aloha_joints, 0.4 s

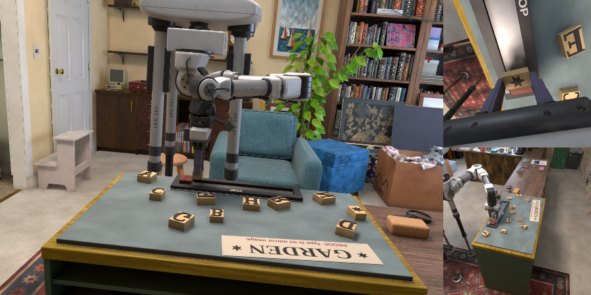R joints -83 93 90 139 88 88 34, 551 74 823, 0 0 -100, 100 0 0, 45. Torso joints 559. Base. Camera 1524 185 1137, -97 -5 -25, -7 99 8
[-1.445, 1.618, 1.565, 2.419, 1.531, 1.538, 0.598, 0.41, 0.559, 0.000, 0.000, 0.000]

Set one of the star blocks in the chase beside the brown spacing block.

[-1.442, 1.611, 1.585, 2.416, 1.550, 1.531, 0.598, 0.37, 0.559, 0.000, 0.000, 0.000]
